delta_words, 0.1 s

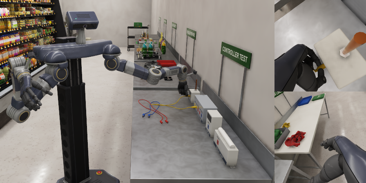R -406 389 1117, 78 63 -3, -13 11 -99, 96, tips 15 -12 123, 21 106 124, 4 106 125, -13 107 122, -28 104 102. L 398 670 1998, 17 89 -43, -6 -43 -90, 0, tips 18 -36 106, 19 -56 108, 6 -45 62, -10 -44 56, -22 -42 51. Base. Camera 706, 0 30 95, 100 -1 0

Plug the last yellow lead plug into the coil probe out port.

R right 1 tipaway 0 L right 7 up 1 near 3 tipaway 0t503476483i506523481m500500500r500500500l500500500 B500500500
